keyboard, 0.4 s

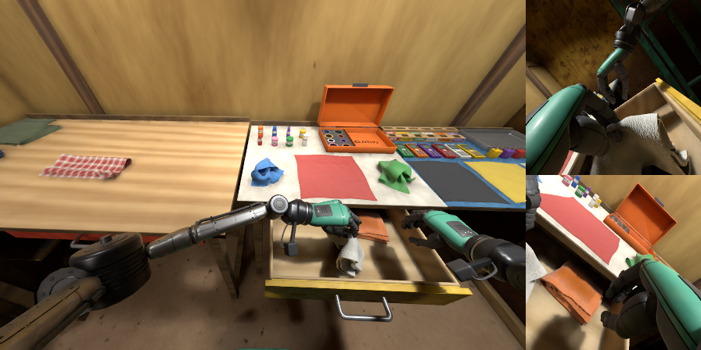R 408 440 258, -1 94 35, -6 -35 93, 20, tips 15 29 124, 21 64 126, 4 64 126, -12 65 121, -28 67 109. L 235 439 252, 63 78 -3, -78 63 3, 3, tips 14 -39 124, 18 -57 126, 3 -56 126, -13 -49 122, -28 -51 109. Base. Head 0 32. Camera 1261, 0 66 75, 100 0 0

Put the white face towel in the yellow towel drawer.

L> a14 f13 w1 j1 x3
